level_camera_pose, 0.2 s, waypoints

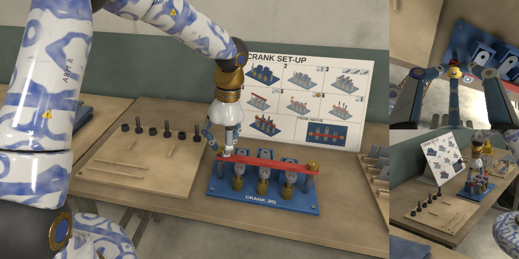R 76 430 572, -2 100 -1, 93 1 -37, 23, tips 0 -19 146, 17 10 145, -18 10 146. Base. Camera 537, 0 54 84, 100 0 0
R519608393498600499593501463023t500500500i500500500m500500500 B500500500

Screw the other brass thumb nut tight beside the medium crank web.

R519608393498600500564501423009t500513494i484490491m517490491
